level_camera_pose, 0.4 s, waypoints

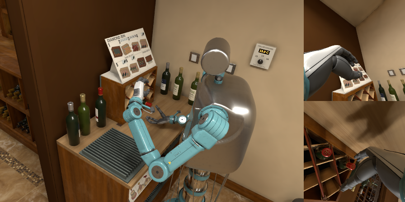R 93 935 1369, -82 -47 34, -51 86 -3, 96, tips 15 -9 124, 21 102 125, 4 103 126. L 31 587 1102, 40 28 87, 28 87 -41, 29, tips 15 -25 125, 21 -69 126, 4 -69 125. Base. Camera 1053, 5 52 85, 100 -10 0
R523734592418453534449586497096t500500500i500500500m500500500 L508647525540528587528587459029t500500500i500500500m500500500 B500500500

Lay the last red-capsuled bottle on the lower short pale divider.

R510736583427459555435568465096m500499500 L507646523540529587529586458030
